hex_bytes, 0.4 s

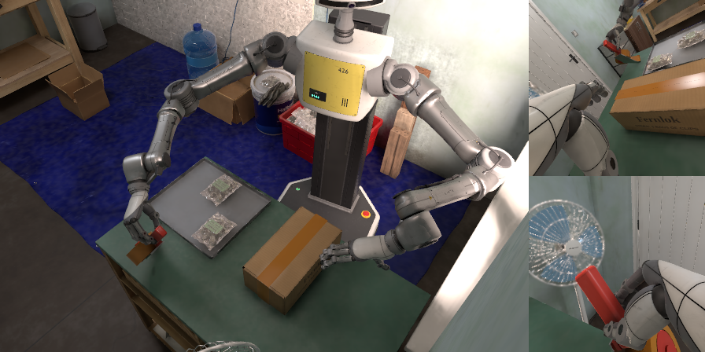R -361 1047 722, 51 72 -46, -48 -21 -85, 17, tips 15 29 134, 22 64 135, 7 62 136, -12 56 130. L 222 1041 615, -17 99 0, 99 17 0, 104, tips 6 39 115, 25 -142 112, 6 -143 113, -11 -143 108. Base. Camera 2003, -2 73 68, 100 3 0

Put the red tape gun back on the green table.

8767FEAB88E45067D6F9A8008008008008008008008008008008008007FE805800800800800000800800800800800800800800800800800800800800800
